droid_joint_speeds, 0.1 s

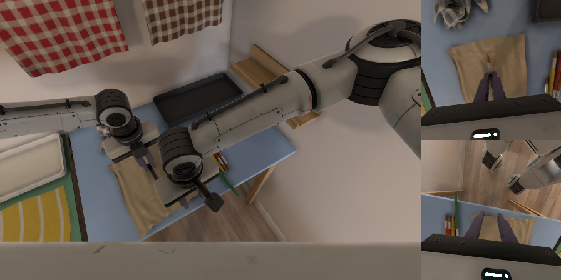R joints 89 0 -112 107 82 -70 75, 293 47 58, 0 -1 -100, -54 84 -1, 40. L joints 74 46 -97 109 73 -76 -80, 405 195 36, 0 0 -100, 56 -83 0, 11. Torso joints 373. Base. Head 0 56. Camera 141 0 570, 56 0 -83, 0 -100 0

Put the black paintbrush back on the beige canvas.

[0.00, 0.00, 0.00, 0.00, 0.00, 0.00, 0.00, 0.69, -0.06, 0.01, -0.03, -0.05, -0.05, 0.07, -0.03, 0.96, 0.000, 0.000, 0.000, 0.00, 0.00, 0.00]
